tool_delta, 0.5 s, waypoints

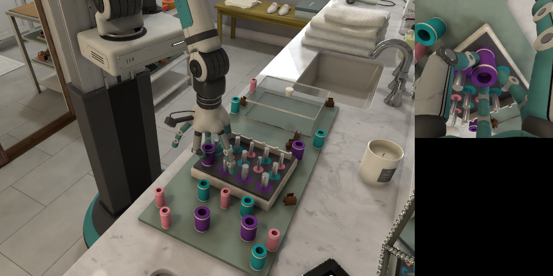R 4 575 668, 0 100 0, 56 0 83, 33, tips 0 -24 147, 90 -29 145, 14 19 146, -15 20 146, -90 -29 145. Base. Camera 672, 0 62 78, 100 0 0

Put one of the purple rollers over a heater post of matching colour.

R500499489500500496506t500497500i502500499m502503500r498502500l498500499 B500500500
